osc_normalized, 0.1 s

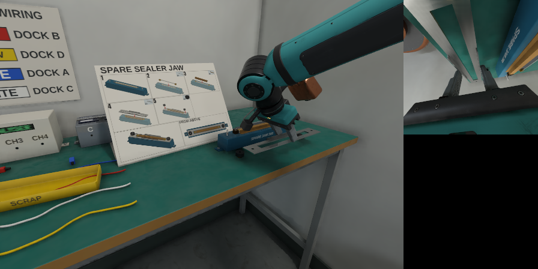R 515 -60 61, -7 -63 -77, 99 -11 0, 43. Camera 230 461 278, 76 -54 -37, -58 -81 -1

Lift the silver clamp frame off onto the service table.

[-0.007, 0.005, -0.057, 0.000, 0.000, 0.000, 0.39]
